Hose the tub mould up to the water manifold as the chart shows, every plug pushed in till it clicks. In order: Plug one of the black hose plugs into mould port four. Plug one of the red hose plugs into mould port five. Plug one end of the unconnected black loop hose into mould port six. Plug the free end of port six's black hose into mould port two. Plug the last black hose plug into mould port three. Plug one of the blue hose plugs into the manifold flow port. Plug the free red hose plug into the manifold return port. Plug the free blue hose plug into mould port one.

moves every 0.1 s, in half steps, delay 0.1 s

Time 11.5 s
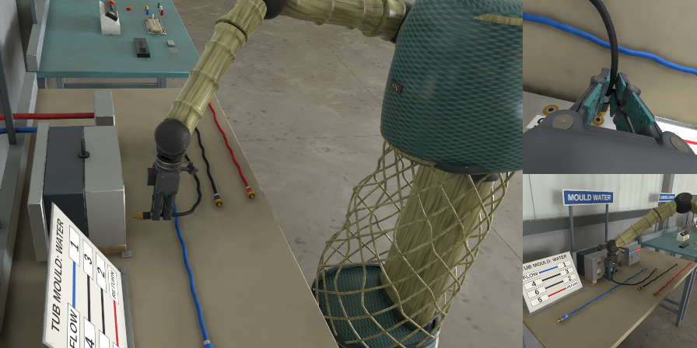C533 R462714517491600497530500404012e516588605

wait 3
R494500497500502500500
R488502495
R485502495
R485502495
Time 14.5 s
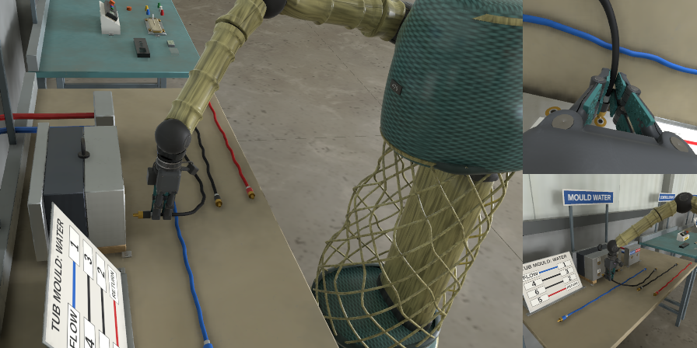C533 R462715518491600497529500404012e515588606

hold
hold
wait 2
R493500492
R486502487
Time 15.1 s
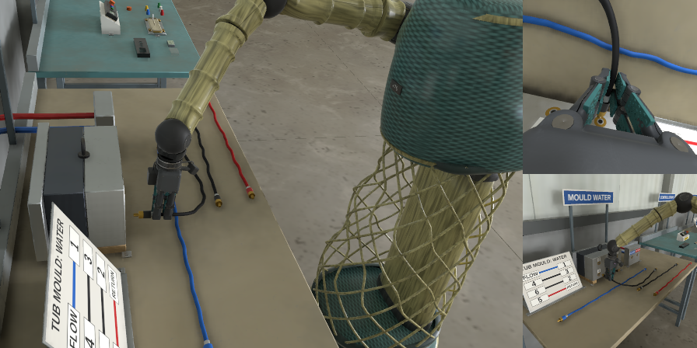C533 R461715518491600497529500404012e515589606

R483502487
R485502490
R489502493
R488504495
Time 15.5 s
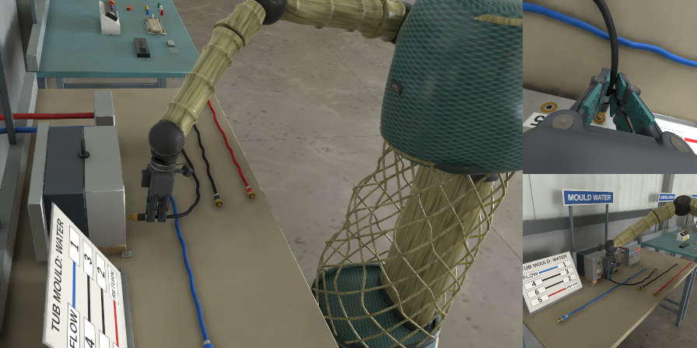C533 R458716516491600497529500404012e516593604

R488504495
R490504494
R493500495
R489498497
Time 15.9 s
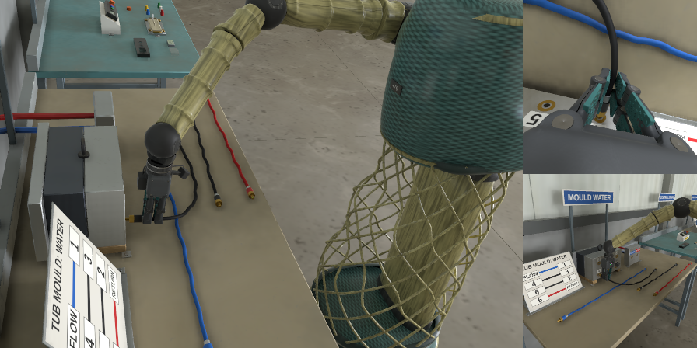C533 R457717515492600498528500404012e516595602

hold
R487498498
hold
hold
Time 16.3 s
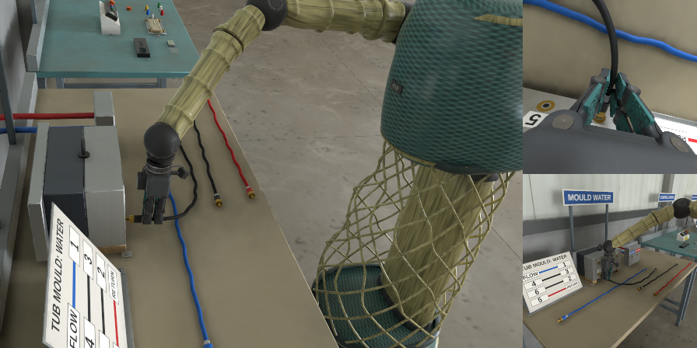C533 R457717515492600498529500404012e516596602

hold
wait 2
R498496501
R507496505
R517496509
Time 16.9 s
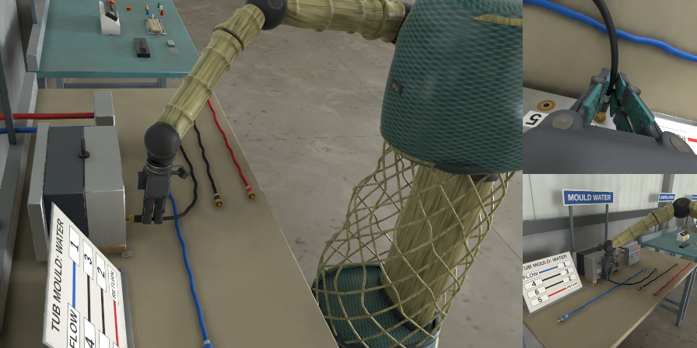C533 R457717515491600497529500404012e516594603

R526494513
R522492515e495478516
R519494512
R508496507
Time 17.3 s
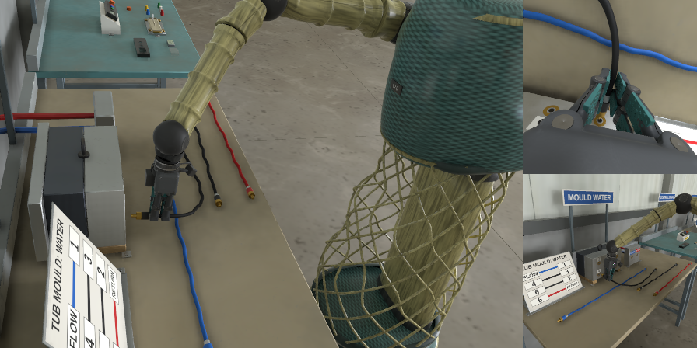C533 R462715518491600497529500404012e515589606

hold
hold
hold
hold
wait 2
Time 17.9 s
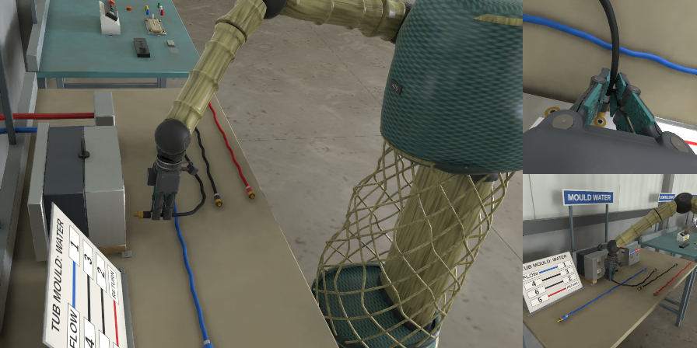C533 R462715518491600497529500404012e515588606

R494500494501500497500
R487500489
R484500488501500497500
R483500491
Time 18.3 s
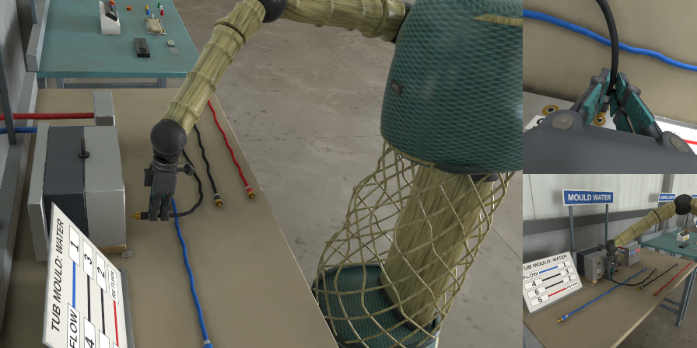C533 R459715516493600498529500404012e515592605

R487502494
R490504494
R490506494
R490504494
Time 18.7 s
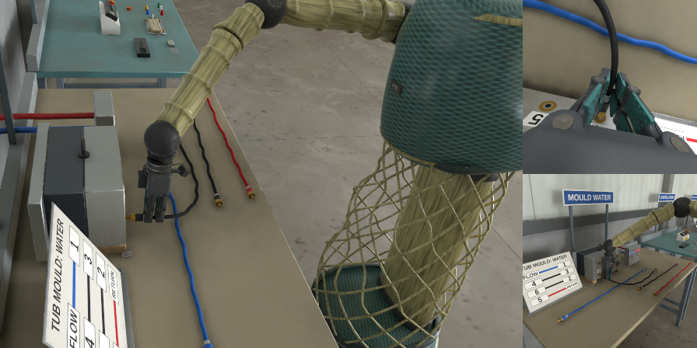C533 R457716515493600498529500404012e516595603

R491500496
R489498497
R487498498
hold
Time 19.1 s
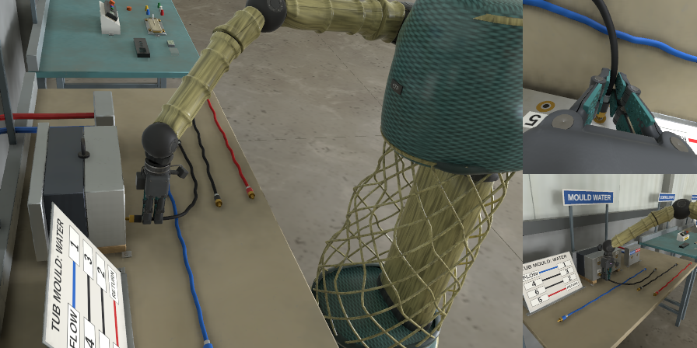C533 R456717515494600498529500404012e516597602

hold
hold
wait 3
R498496501
R507496505
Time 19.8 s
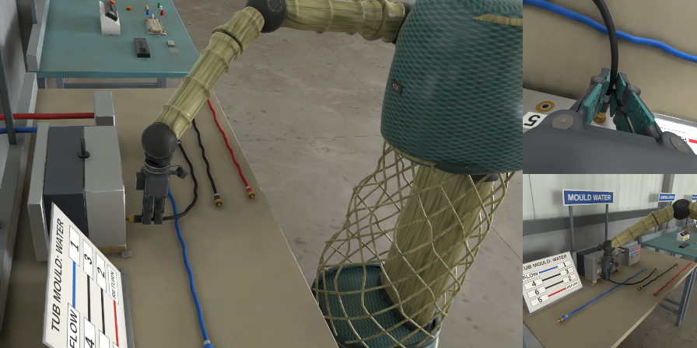C533 R456717515494600498529500404012e516596603

R518494508
R525494511
R523492512e495480516
R519492512
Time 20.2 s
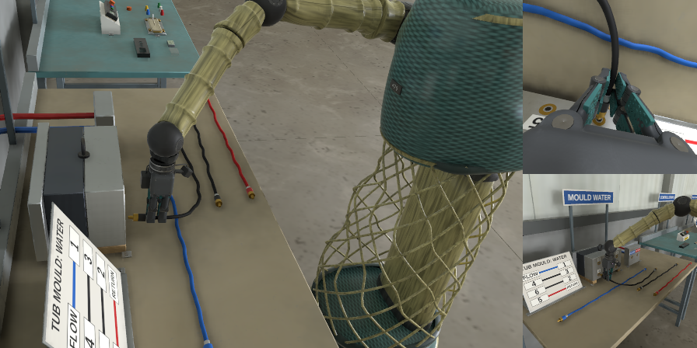C533 R460716517492600498529500404012e515591605

hold
hold
hold
hold
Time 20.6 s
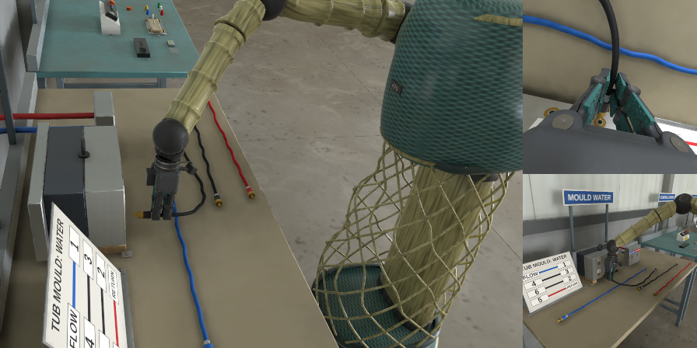C533 R462715518493600498529500404012e515590606

hold
hold
R492500493503500494500
R481502488505500488500
R480504486504500486500
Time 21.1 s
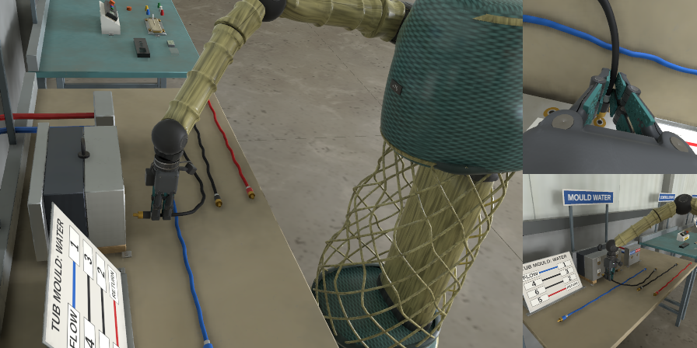C533 R460715517496600499529500404012e515595604

R481502488503500489500
R492500493503500494500
R501498497501500497500
R502498499
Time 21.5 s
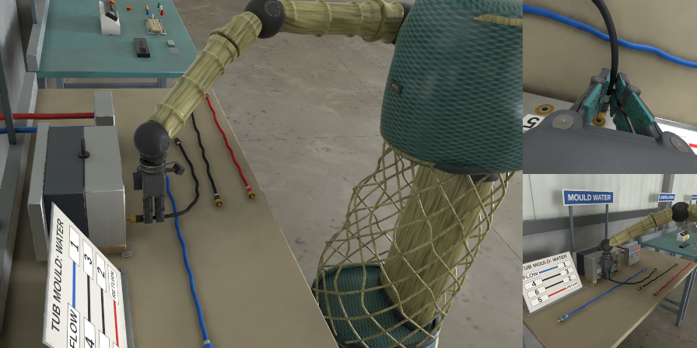C533 R457716515504600502529501404012e516601602

hold
hold
hold
R500498500
hold
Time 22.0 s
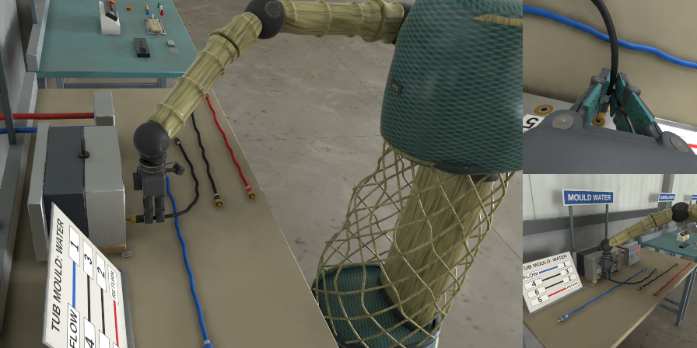C533 R457716515504600501529500404012e516601602

hold
hold
R499500498
R496500498
R494500497
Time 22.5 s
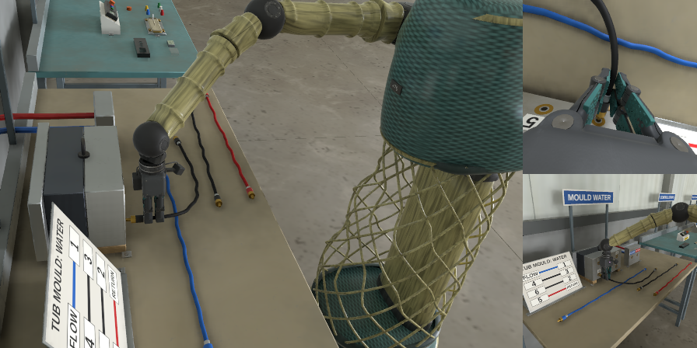C533 R457716515504600501529500404012e516602602

R492500498
R492500498
R495500498
R492498498
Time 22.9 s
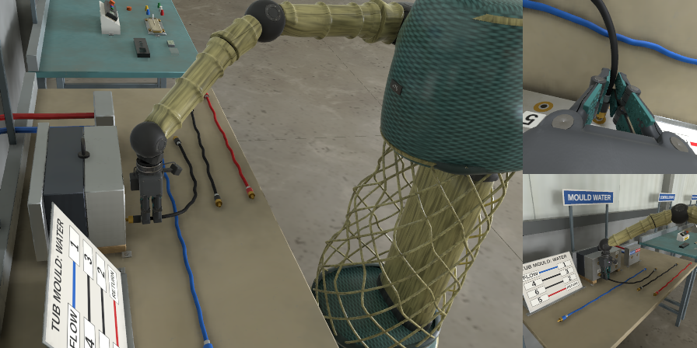C533 R456716514504600501529500404012e516603601

R492498498
R492498498
hold
hold
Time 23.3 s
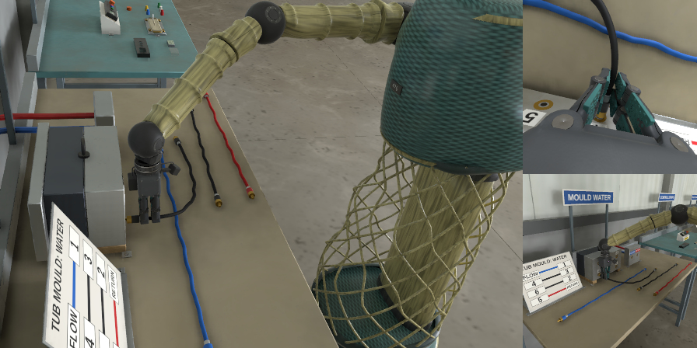C533 R455716514504600501529500404012e517604600

R492498498
R485498495
R481498495
R480498493
R481498495
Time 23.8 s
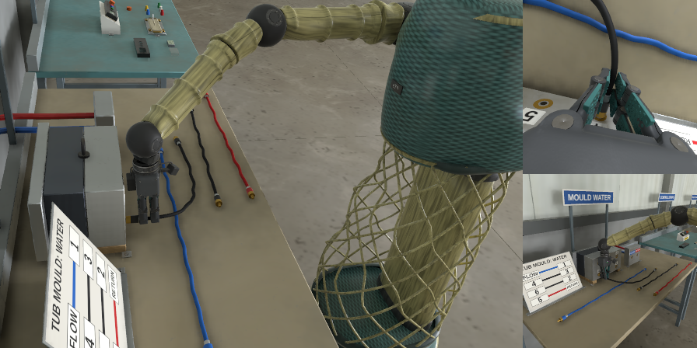C533 R454716514505600502529500404012e517607598

R484498495
hold
hold
R497498499
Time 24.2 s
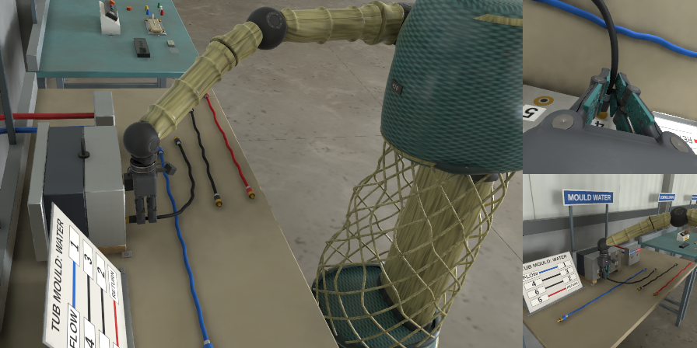C533 R453716514505600502529500404012e517608598

R503500501
R505498502
hold
hold
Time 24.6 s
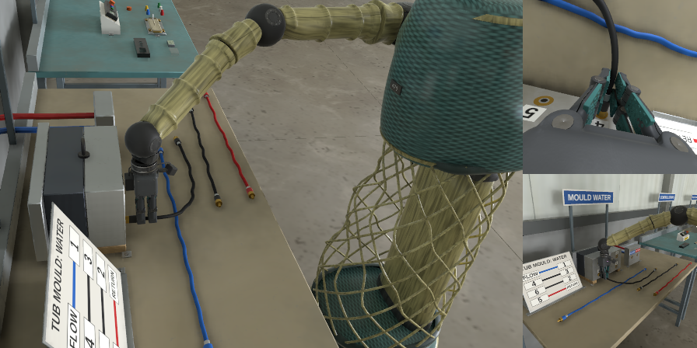C533 R453716514504600501529500404012e517605599

R504498500500500500520
hold
hold
hold
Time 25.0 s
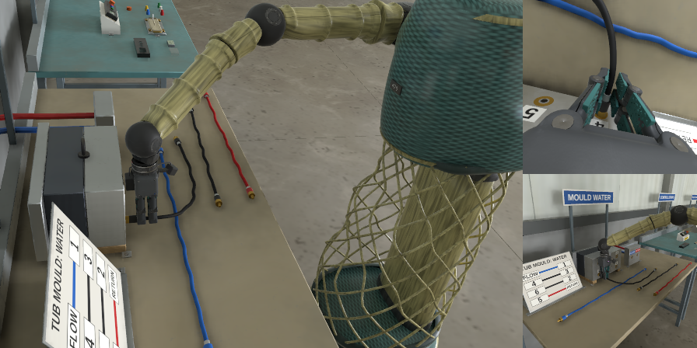C533 R453716514504600501529500404032e517605599

hold
hold
R505482502
R513464506500498500500
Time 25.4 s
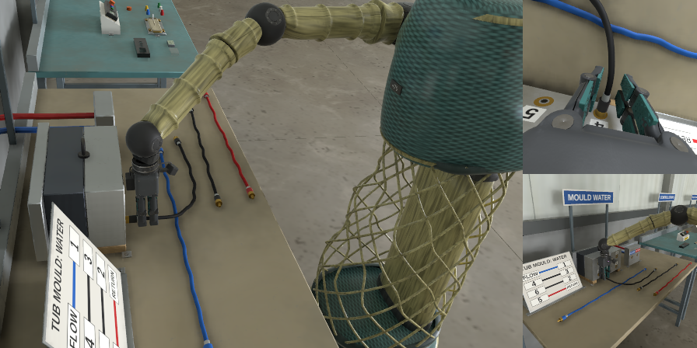C533 R453715514504600501529500404032e517604600

R527452519500492500500e488436536
R543452535500484500500e485420555
R547468547499474503500e483426560
R547488551499466503500
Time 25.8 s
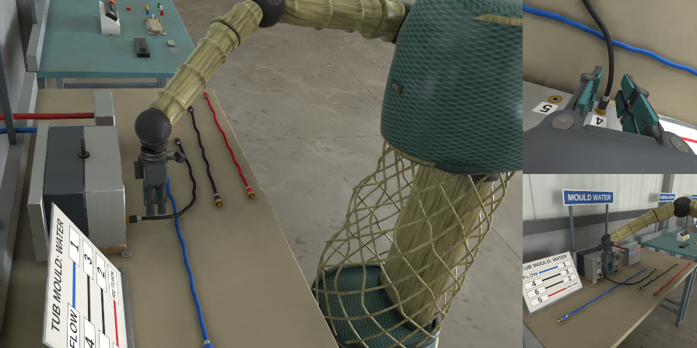C533 R460706519502600501538500407032e514588610

R547502551500464500500
R547508551500464500500
R548510553500462500500
R547506554498462501500e491472553
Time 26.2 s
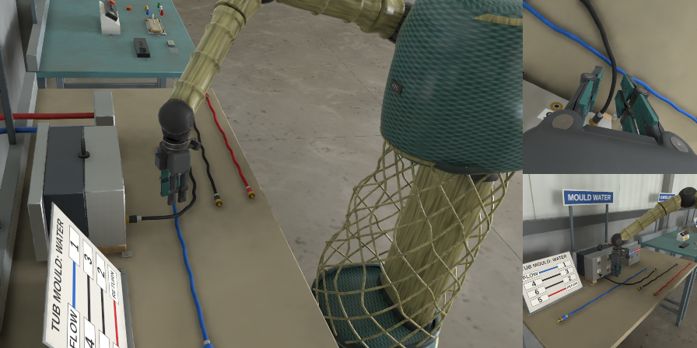C533 R471706530500600501562500421032e512578621

R546506552498464501500e491476553
R546508552498464501500e494478550
R547508551498464501500e496476546
R550510552500462500500e496482546
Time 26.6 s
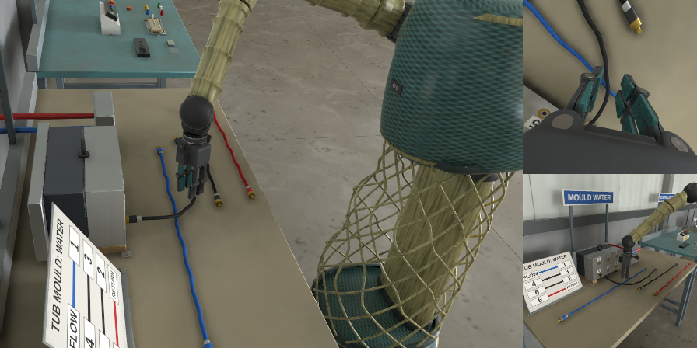C533 R481708542498600498581500442032e511572632

R547506549500464500500e496484546
R546508552498464501500e496486546
R546508552498464501500e498484545
R547508551498464501500e498490545
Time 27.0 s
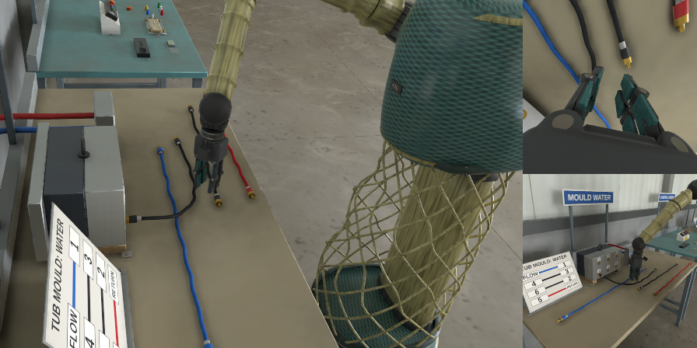C533 R491710554498600497594501467032e510568642

R547508551497462499500e499490547
R547508551499464498500e500490544
R547508551499464498500e500492544
R547508549497464499500e500494541
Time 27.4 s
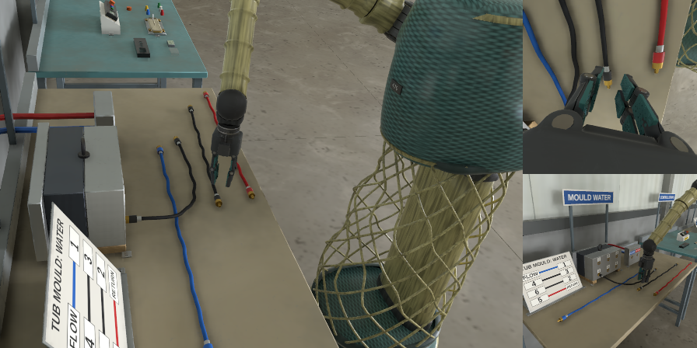C533 R502711565499600494600501494032e510566652

R547508551497464499500e501494543
R547510551499464498500e500498541
R547518551499468498500e499504535
R543524547499474498500e498506529
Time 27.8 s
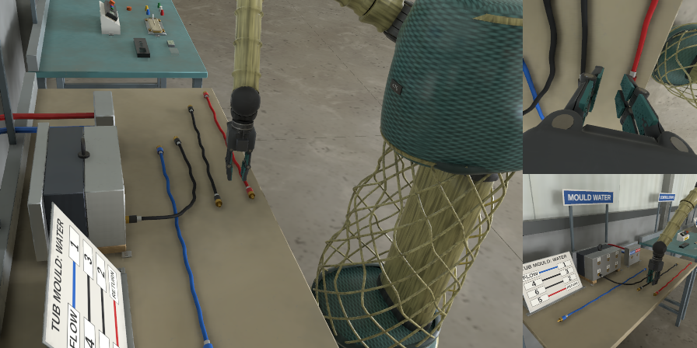C533 R512714576501600492598501522032e510565660

R529528532500484500500e496512514
R514528513
R505518504
hold
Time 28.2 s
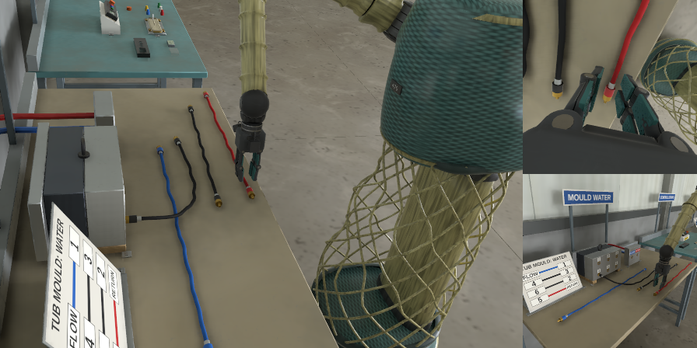C533 R517720582502600492595501531032e510567662

hold
hold
hold
hold
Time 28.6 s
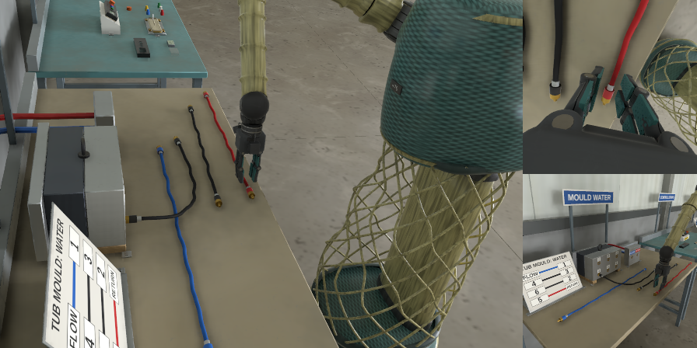C533 R517720582502600492595501531032e510567662

hold
R500500500
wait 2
R504512502500500500490
R507524505
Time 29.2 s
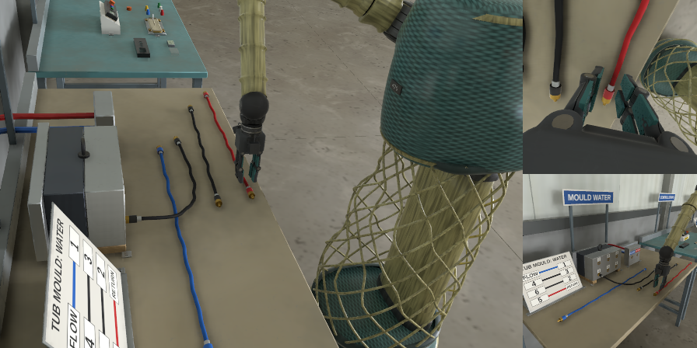C533 R517720582502600492595501531032e509568661

R507532505500502500500
R506534503
R504530502e493524495
R500520500
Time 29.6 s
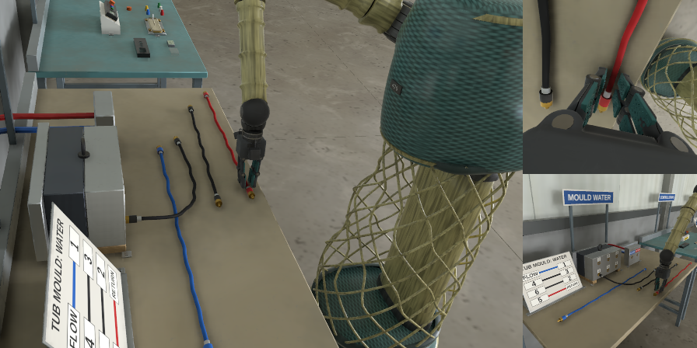C533 R519727583502600492595501530022e508573659

R500508500
hold
hold
R501506502498500501478
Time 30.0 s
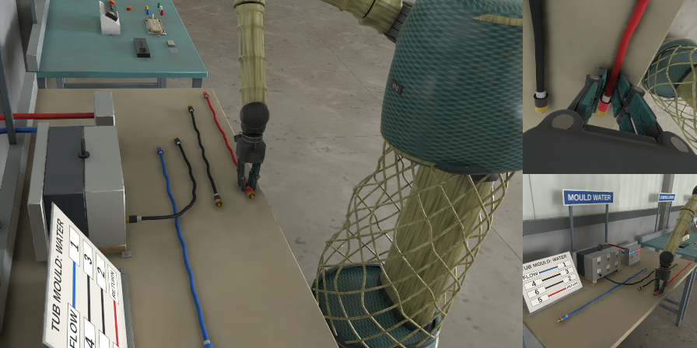C533 R519728583502600492595501530022e508573658

hold
hold
R497506499
R499506498500500500500
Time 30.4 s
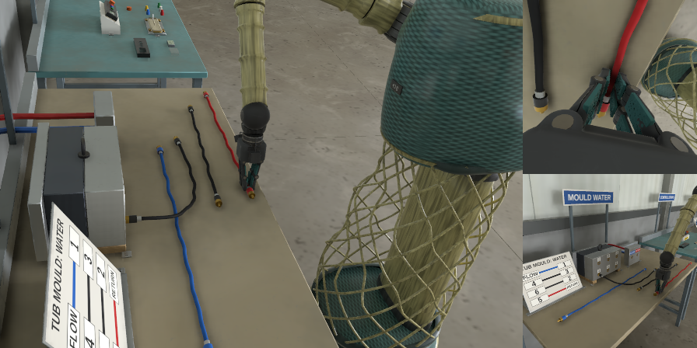C533 R519728583502600492595501530012e508573659

hold
hold
hold
R500490500
R497472499500502500500
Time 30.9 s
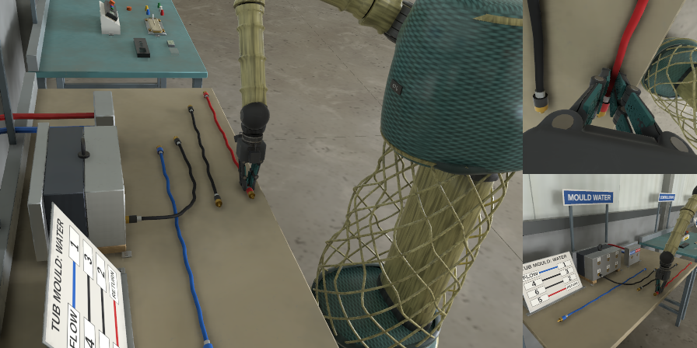C533 R519728583502600492595501530012e508572659

R491452492500512500500e509470516
R479440484500522500500
R471452477500530500500
R464470472500532500500
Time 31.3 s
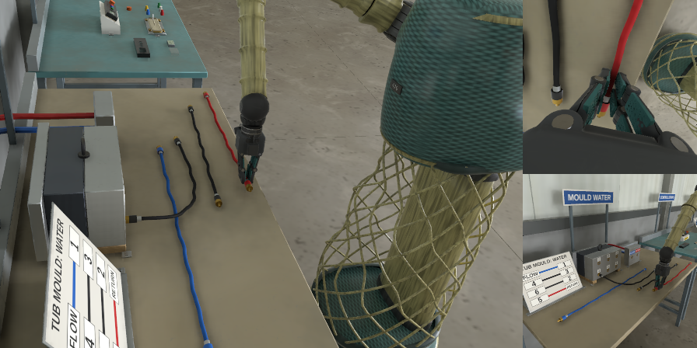C533 R516718581501600491598501519012e510566661

R459482468499534498500e501500493
R456488467497536499500e499506489
R454494468498536501500e498506480
R455496470498534501500e498506476
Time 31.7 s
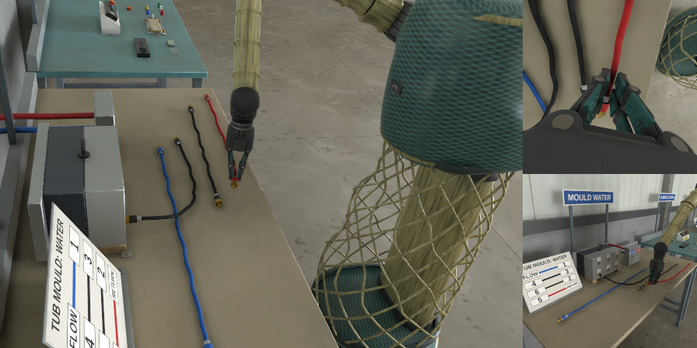C533 R506714574499600491600500492012e510566658

R456496467500536500500e498506476
R455494466500536500500e499506473
R455494466498534501500e499506470
R456496467499534503500e499506473
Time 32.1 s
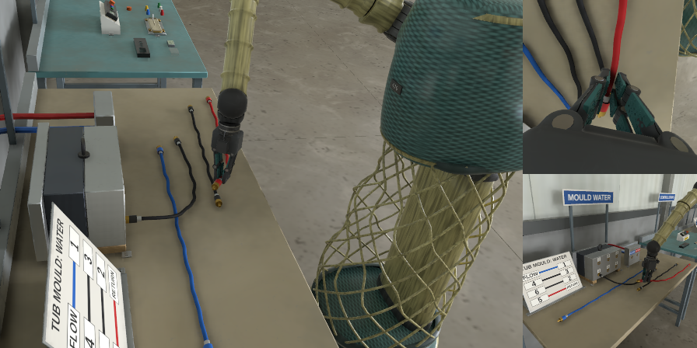C533 R496714567497600492594500466012e510568653

R457496469501536502500e499508470
R454496468500536500500
R456496467498534501500
R456496467498534501500
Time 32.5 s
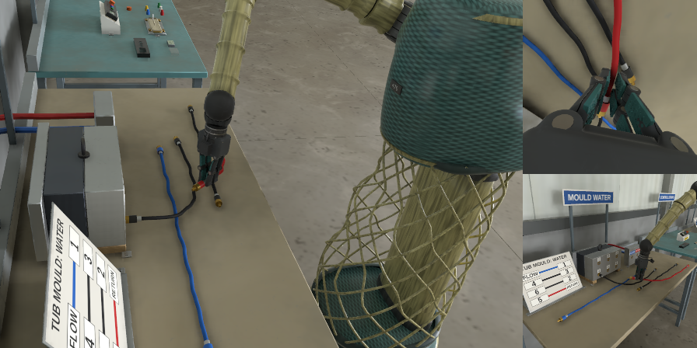C533 R486713560495600493581500442012e509570646

R454494468498536501500
R454494468498536501500e500512468
R456496467498536501500e498518469
R457498469500534500500
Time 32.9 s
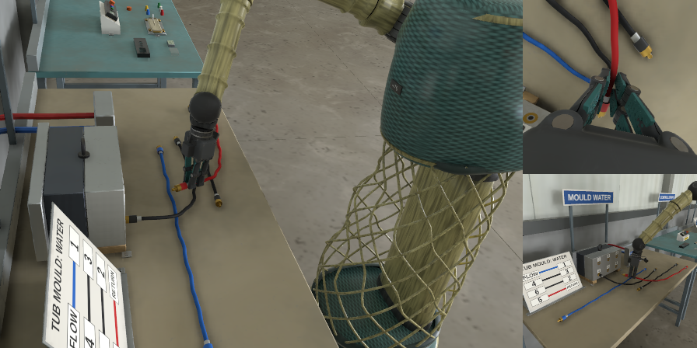C533 R476712553493600494563500422012e509573639

R455500470500534500500
R451500470499536503500
R449504471499532503500
R449506476498528501500e498532471
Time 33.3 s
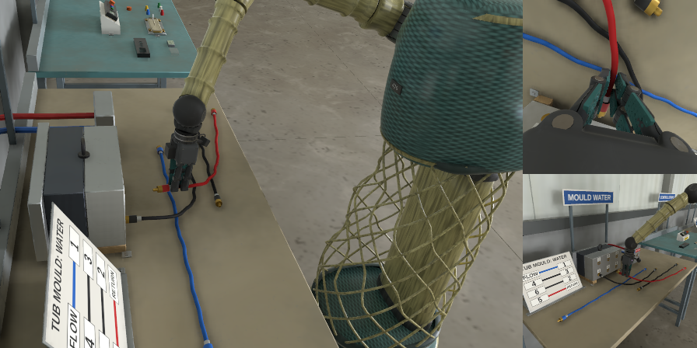C533 R466712547491600497540500408012e510577631

R455508482498518501500e495534480
R465508488e496528489
R473504490501502502500e498522492
R480504493e500516491
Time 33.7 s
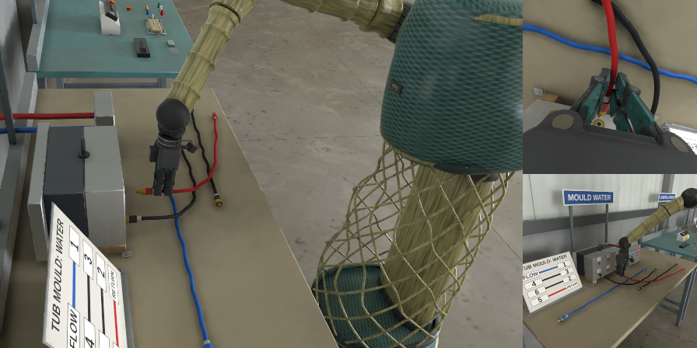C533 R457714543491600497530500405012e509584628

R489504497
R497500499498500501500
hold
hold
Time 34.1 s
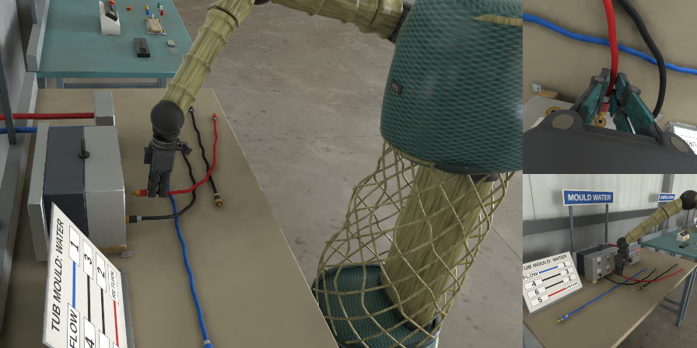C533 R455715542491600497529500404012e509585627

hold
hold
hold
hold
